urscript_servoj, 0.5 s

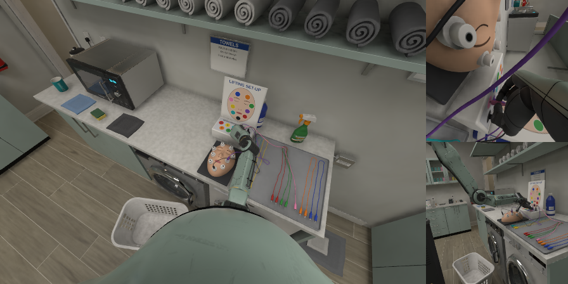R joints 12 22 66 42 -32 -113, 810 -100 95, 70 -42 -57, 54 84 4, 0, tips 21 48 128, 24 72 130, 8 54 76, -13 52 68. Torso joints 839. Base. Camera 104 8 911, 60 7 -80, 11 -99 0
servoj([0.2154, 0.3778, 1.1475, 0.7300, -0.5565, -1.9718])
rq_move(255)
set_thumb([0.021, 0.048, 0.128])
set_index([0.024, 0.072, 0.130])
set_middle([0.008, 0.054, 0.076])
set_ring([-0.013, 0.052, 0.068])
set_torso([0.839])
set_base([0.000, 0.000, 0.0000])

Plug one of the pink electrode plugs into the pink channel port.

servoj([0.2160, 0.3832, 1.0900, 0.7817, -0.5262, -2.0333])
rq_move(254)
set_thumb([0.026, 0.068, 0.116])
set_index([0.029, 0.051, 0.116])
set_middle([0.008, 0.054, 0.077])
set_base([0.000, 0.000, -0.0001])
